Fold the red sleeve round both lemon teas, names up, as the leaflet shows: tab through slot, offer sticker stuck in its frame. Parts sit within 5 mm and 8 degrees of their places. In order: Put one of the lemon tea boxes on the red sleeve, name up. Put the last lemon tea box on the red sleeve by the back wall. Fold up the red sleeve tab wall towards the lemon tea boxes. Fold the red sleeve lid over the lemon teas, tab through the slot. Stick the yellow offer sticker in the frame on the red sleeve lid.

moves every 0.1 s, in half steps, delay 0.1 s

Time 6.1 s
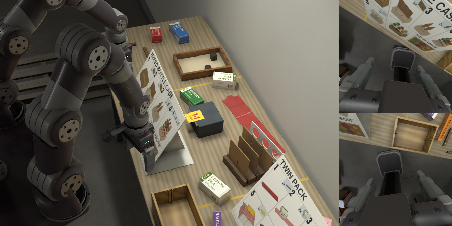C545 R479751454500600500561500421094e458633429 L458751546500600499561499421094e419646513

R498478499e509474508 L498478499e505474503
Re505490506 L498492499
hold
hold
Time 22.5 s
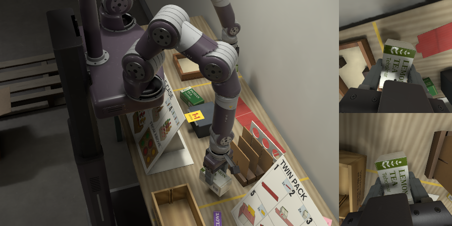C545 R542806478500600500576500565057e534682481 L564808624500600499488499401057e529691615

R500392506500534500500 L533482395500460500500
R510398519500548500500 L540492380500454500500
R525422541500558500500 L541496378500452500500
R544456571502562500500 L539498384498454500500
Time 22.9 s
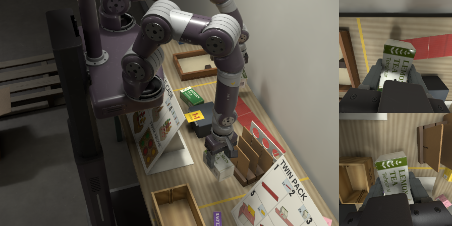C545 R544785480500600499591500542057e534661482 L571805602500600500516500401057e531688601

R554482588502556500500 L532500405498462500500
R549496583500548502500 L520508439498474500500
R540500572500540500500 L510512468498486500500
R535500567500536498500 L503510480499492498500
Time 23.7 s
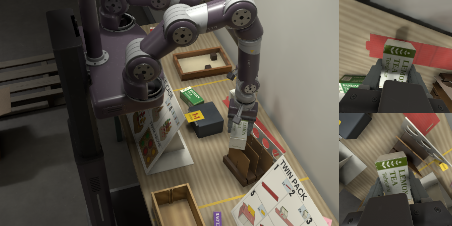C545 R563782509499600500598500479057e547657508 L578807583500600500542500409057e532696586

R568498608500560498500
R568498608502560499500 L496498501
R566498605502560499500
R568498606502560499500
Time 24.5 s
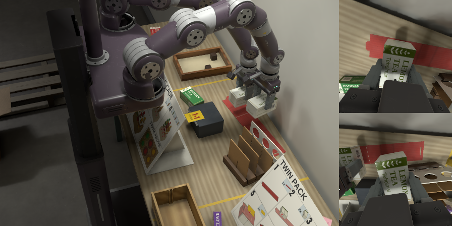C545 R590786551500600499549500413057e551673532 L578807583500600499542499409057e532696587

R504536507500512498500
R500516502
hold
R496498501
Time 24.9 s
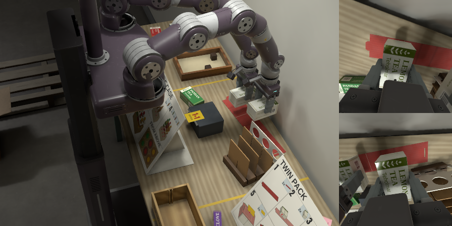C545 R592793553500600500542500409057e552681534 L578807583500600499542499409057e532696587

hold
L498514501
L498540501502498500500
L497560503
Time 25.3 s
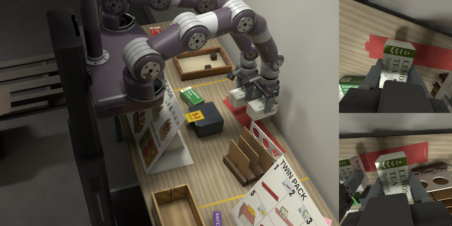C545 R592793553500600500542500409057e552681534 L578810583500600499542499409057e532697587

L498562501
L498550501
L498534501500500498515
L498518501
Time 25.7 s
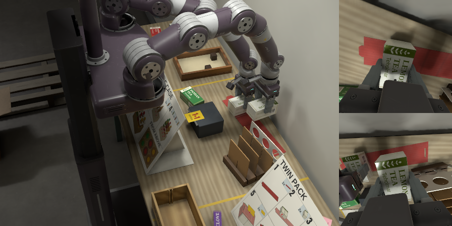C545 R592793553500600500542500409057e552681534 L578821583500600500543500410057e532710587

hold
hold
hold
L496484501
L496462501
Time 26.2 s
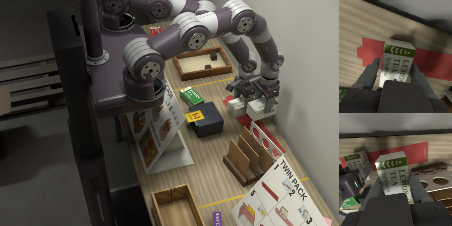C545 R592793553500600500542500409057e552681534 L578823584500600500543500410072e531713587

L498450500
L496452499
L496466499
hold
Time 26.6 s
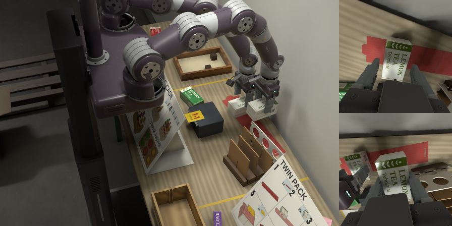C545 R592793553500600500542500409057e552681534 L578815583501600500543500410072e532703587

hold
L498498501500502500500
L497498505500510500500
L493500511500522500505
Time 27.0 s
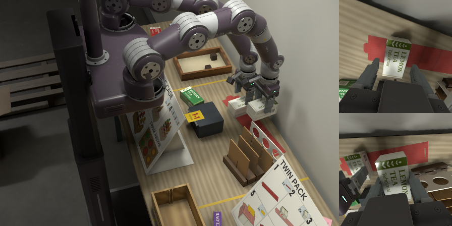C545 R592793553500600500542500409057e552681534 L578813583500600500542500409072e532702587

L489500518500538500500
R497500503 L486500523500552500508
R489510518 L483502527500562500500
R480524538 L482504531502568500504
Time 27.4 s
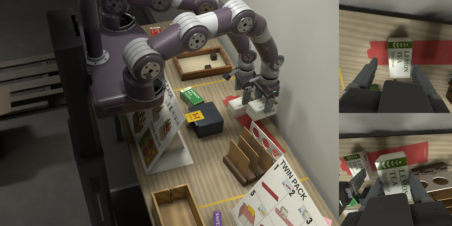C545 R592793553500600500542500409057e552681534 L576813587500600500518500402080e532701589

R471544559 L483504533502570500500
R466560568 L483502533500570502503
R473560551 L482504532500570502500
R484548529 L482504531500572500504
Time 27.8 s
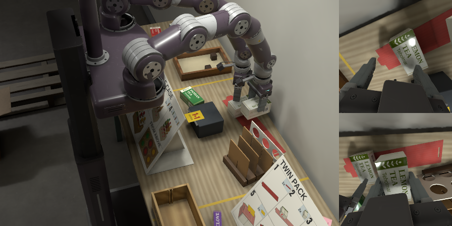C545 R587802563500600499542499409057e550689542 L573815593500600500469500405087e532700593

R493526511 L484502529502570500500
L484500529502570500500
L483502527500562500500
L486504523500552500503
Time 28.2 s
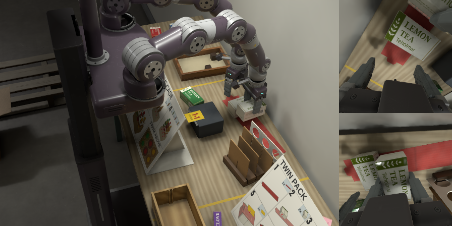C545 R585809567500600499542499409057e549696545 L570816600500600500426500433091e532699597

L490508516500536500500
L494512509500522500500
L495510503502510500500
hold
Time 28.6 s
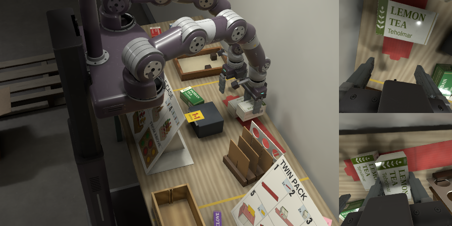C545 R585809567500600500542500409057e549696544 L568818604500600500410500456094e532700600

hold
hold
L498498500
R498500500
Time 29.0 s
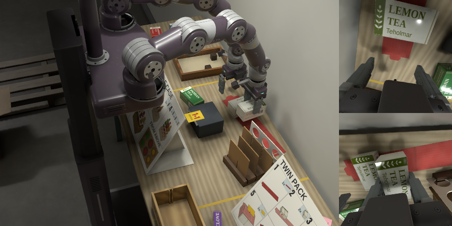C545 R585809567500600500542500409057e549696544 L568818604500600501410500457094e532700600

R501518502
R505538505502502500500
R503550505
R501546504
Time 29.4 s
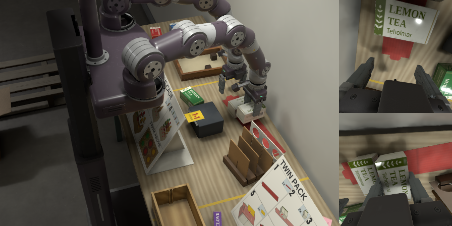C545 R586814568500600500542500409057e549701544 L568818604500600501410500457094e532701600

R498534501
R498520500500500500506
R496508499
hold
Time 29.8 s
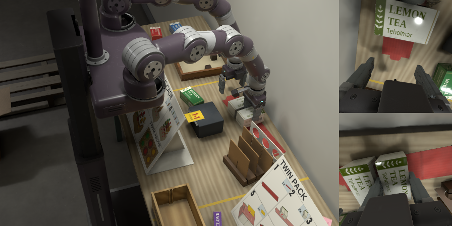C545 R586821569499600500542500409058e548710544 L568818604500600501410500457094e532700600

hold
R499498498502500500500
R499494498510500502500
R499488498517500506500
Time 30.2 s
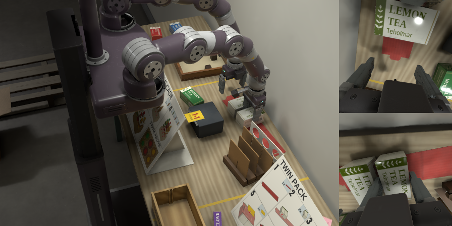C545 R586821569499600501541502409063e548711544 L568818604500600501410500457094e532701600

R499482498524500510500
R499480498528500513500
R499482498526500513500
R498484501520500509500
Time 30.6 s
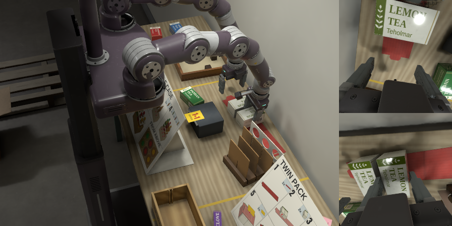C545 R586818568493598516541518410063e551708538 L568818604500600501410500457094e532701600

R494490509511500505500
R490494514
R489498518502500500500
R490498516
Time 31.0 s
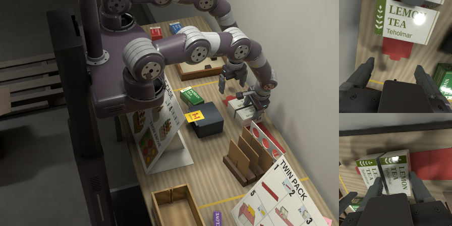C545 R585816570488596525540528413063e553707536 L568818604500600501410500457094e532701600

R493498511
R498496501498500500500
R501484494491500496500
R501472490484500492500
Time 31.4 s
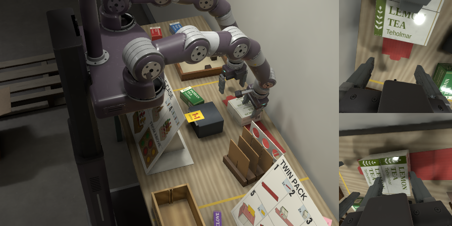C545 R584816572488596524540527412063e552707537 L568818604500600501410500457094e532701600

R500460494474500487500
R498454500470500486500
R497458503474500489500
R497468503480500491500
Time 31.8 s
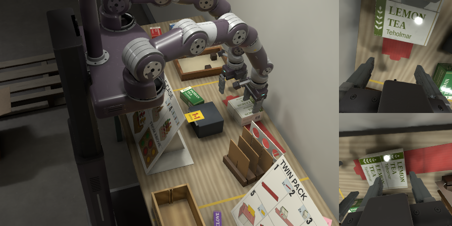C545 R585808571497600508541508409063e550698543 L568818604500600501410500457094e532701600

R498482501489500495500
hold
hold
hold
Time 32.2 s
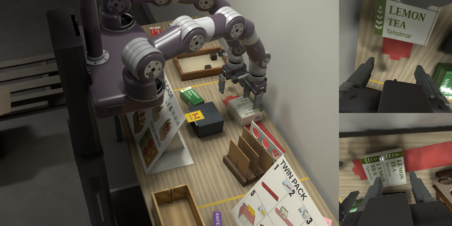C545 R585805572500600501541501409063e548695546 L568818604500600501410500457094e532701600

hold
hold
R497498497
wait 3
L498524501498502500500
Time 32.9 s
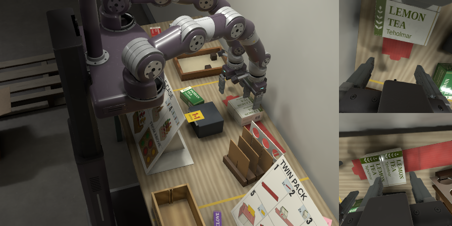C545 R585805571500600501541501409063e548695546 L568818604500600501410500457094e532701600

L497550503
L495560505
L497550503
L498540501500500498500
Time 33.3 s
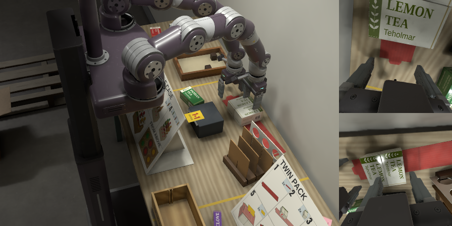C545 R585805571500600501541501409063e548695546 L568827604499600500409499458094e531709601

L498530500
L498514500
hold
L496504499500500500497
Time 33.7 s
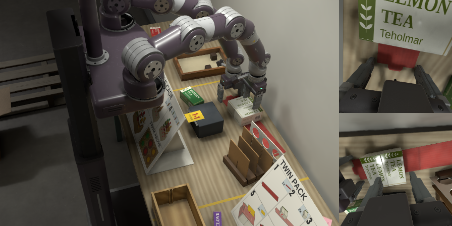C545 R584805571500600501541501409063e548695546 L568833605500600500409500458094e530716601

hold
hold
L496504499500500498497
hold
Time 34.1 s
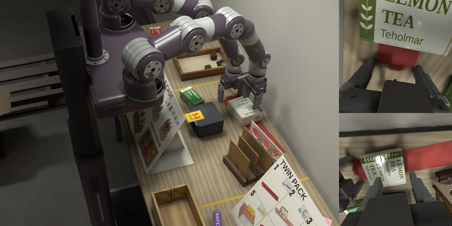C545 R585805571500600501541501409063e548695546 L568833605500600500409500458091e529717601

L496504499500500500497
hold
L498504500500500498497
hold
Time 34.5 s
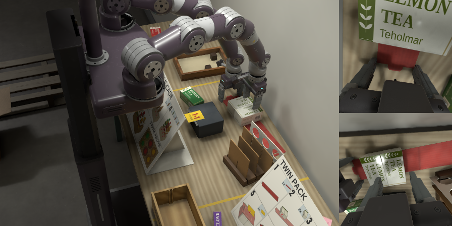C545 R584805571500600501541501409063e548695546 L568833605500600500409500458084e529717601

hold
R495500503500494500500 L496502501
R494500509502484499500 L495498505
R490502516505476497500 L491496512
R488502524507468496500 L487496519
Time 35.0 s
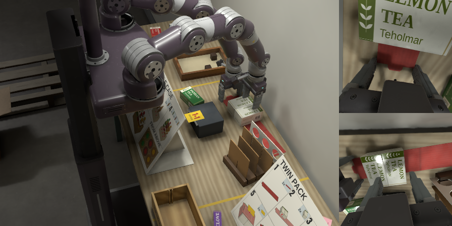C545 R584806572500600501546501411063e547695546 L568833605500600500409500458084e530716601

R485502527509464496500 L483496525
R485502525509462496500 L482498524500498500500
R485504525509464498500 L483498525
R487506526509464498500 L484498523
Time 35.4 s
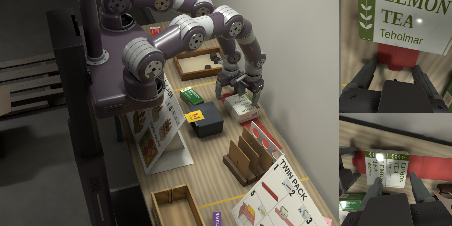C545 R582807577501600507567504425063e546695548 L565833610500600500409500457084e529714604

R487506526509462496500 L483498525
R486504523509462496500 L483498525500498500500
R484502523509464498500 L482498524
R485502525509464498500 L483498525
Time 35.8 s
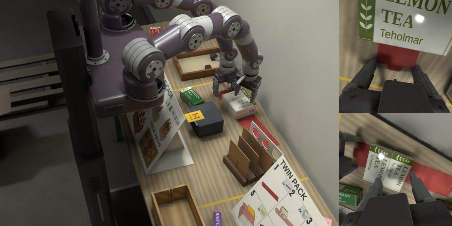C545 R579808583501599513584507446063e545696549 L562833615500600499410500457084e529713608

R485504525509462496500 L483498525
R485504525509462496500 L483498525500498500500
R483504525509464496500 L482498522
R483504525509464498500 L482498522
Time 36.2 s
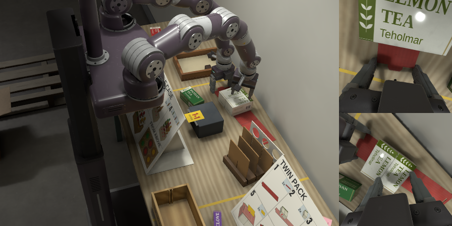C545 R576809588498598519595507471063e544698551 L559833620500600499410500456084e528712612

R484504523509462498500 L483498525500498500500
R484504523511462497500 L483498525
R486504523511464497500 L483498525
R486504523509464498500 L484498521
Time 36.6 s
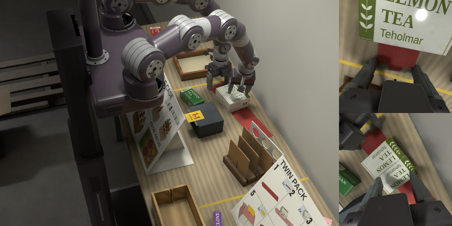C545 R573811594494597524600506498063e543701552 L556833625500600499411500455084e527711616

R484504523509462498500 L488498516502498500500
R483502525509464496500
R484504523509464496500 L496498501
R486502521509466496500
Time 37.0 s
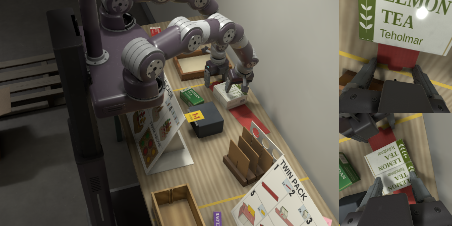C545 R570812599489595528597504525063e542705552 L553833629500600500411500454084e526711619

R488506516507472498500
R489510510504482499500
R493514504502490499500
R495516503
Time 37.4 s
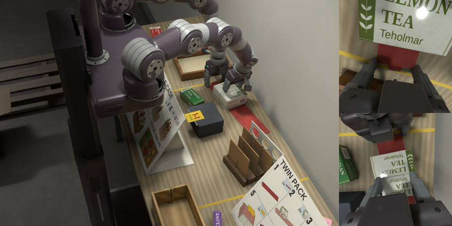C545 R568814603485594530590501544063e540710553 L553833629500600500411500454084e526711619

R496514501
L499496498
R497504497 L500492498
L501484496
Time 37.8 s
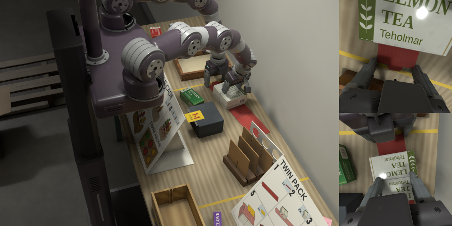C545 R568816604485594530589500546063e540713553 L553832629500600500411500454084e526711619

L501478494
L502472492
L505468487
L506468483
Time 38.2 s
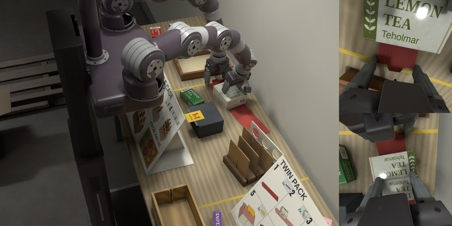C545 R568816604485594530589500546063e540713553 L554829628500600500411500454084e526707619

L509470480
L510474476
L511478474
L510484476
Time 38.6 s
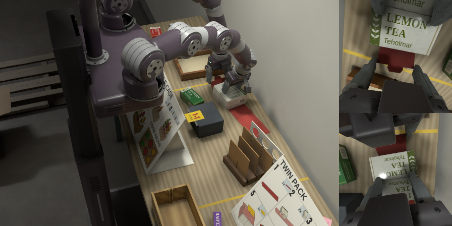C545 R568816604485594530589500546063e540713553 L555823625500600500411500454084e528701616

L507490481498500500510
L503496488
hold
hold
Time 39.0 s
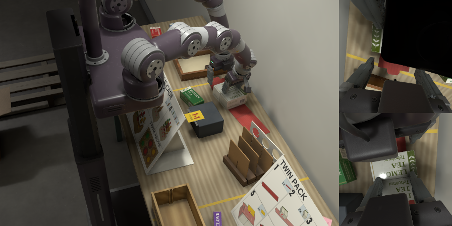C545 R568816604485594530589500546063e540713553 L557821621500600500411500454094e528699614

R500492492 L498488500
R507470479496500499500 L498472500
R521460456491500496514 L501464494500500498497
R534466430484500492500 L503466486
